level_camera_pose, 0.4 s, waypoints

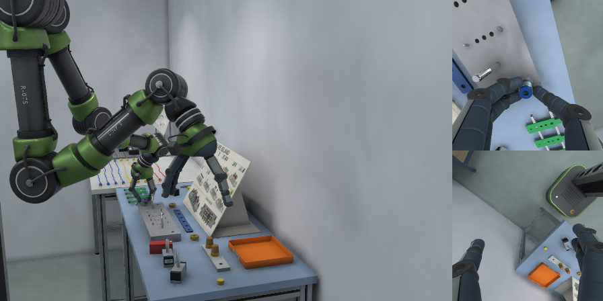R -62 306 993, 0 100 0, -88 0 48, 126, tips 0 -75 146, 12 74 147, -12 74 147. L -334 595 1873, 0 100 0, -98 0 17, 14, tips 0 16 144, 12 -15 147, -12 -15 147. Base. Camera 1453, 0 21 98, 100 0 0
R484576498500600500412500548126t500500500i500500500m500500500 L416649718500600500402500517014t500500500i500500500m500500500 B500500500

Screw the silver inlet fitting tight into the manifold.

L417649718500600500411500455022t500504500i500496500m500494500 B500499500
